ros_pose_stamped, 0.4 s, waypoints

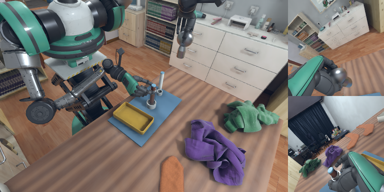R 460 69 133, 63 69 -36, 73 -68 -1, 27, tips 15 18 124, 15 76 125, 7 44 74, -10 41 65, -21 39 60. L 484 270 310, 0 -1 -100, 24 -97 1, 26, tips 13 -24 125, 22 -64 126, 4 -65 125, -13 -66 122, -28 -60 109. Base. Camera 730 -357 579, -42 57 -71, 78 62 4
right_pose: {position: {x: 0.4595, y: 0.0688, z: 0.1332}, orientation: {x: -0.756, y: -0.327, z: -0.518, w: 0.230}}
right_gripper: {position: 0.0266}
right_thumb: {thumb_x: 0.0153, thumb_y: 0.0182, thumb_z: 0.1241}
right_index: {index_x: 0.0146, index_y: 0.0757, index_z: 0.1254}
right_middle: {middle_x: 0.0066, middle_y: 0.0439, middle_z: 0.0737}
right_ring: {ring_x: -0.0097, ring_y: 0.0407, ring_z: 0.0653}
right_little: {little_x: -0.0210, little_y: 0.0388, little_z: 0.0596}
left_pose: {position: {x: 0.4837, y: 0.2701, z: 0.3104}, orientation: {x: 0.993, y: 0.120, z: -0.001, w: 0.004}}
left_gripper: {position: 0.0257}
left_thumb: {thumb_x: 0.0130, thumb_y: -0.0239, thumb_z: 0.1246}
left_index: {index_x: 0.0218, index_y: -0.0642, index_z: 0.1258}
left_middle: {middle_x: 0.0041, middle_y: -0.0651, middle_z: 0.1255}
left_ring: {ring_x: -0.0128, ring_y: -0.0657, ring_z: 0.1217}
left_little: {little_x: -0.0278, little_y: -0.0601, little_z: 0.1093}
base: {forward: 0.0000, left: 0.0000, turn_left: 0.000}

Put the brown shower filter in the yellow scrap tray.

right_pose: {position: {x: 0.4588, y: 0.0676, z: 0.1411}, orientation: {x: -0.743, y: -0.344, z: -0.520, w: 0.244}}
right_gripper: {position: 0.0263}
right_thumb: {thumb_x: 0.0154, thumb_y: 0.0181, thumb_z: 0.1242}
right_index: {index_x: 0.0146, index_y: 0.0759, index_z: 0.1255}
right_middle: {middle_x: 0.0066, middle_y: 0.0441, middle_z: 0.0735}
right_ring: {ring_x: -0.0097, ring_y: 0.0407, ring_z: 0.0657}
right_little: {little_x: -0.0207, little_y: 0.0389, little_z: 0.0598}
left_pose: {position: {x: 0.4854, y: 0.2839, z: 0.3133}, orientation: {x: 0.994, y: 0.111, z: -0.001, w: 0.002}}
left_gripper: {position: 0.0102}
left_thumb: {thumb_x: 0.0154, thumb_y: -0.0460, thumb_z: 0.1191}
left_index: {index_x: 0.0213, index_y: -0.0540, index_z: 0.1226}
left_middle: {middle_x: 0.0042, middle_y: -0.0583, middle_z: 0.1233}
left_ring: {ring_x: -0.0122, ring_y: -0.0616, ring_z: 0.1205}
left_little: {little_x: -0.0277, little_y: -0.0600, little_z: 0.1093}
base: {forward: -0.0001, left: -0.0001, turn_left: 0.000}
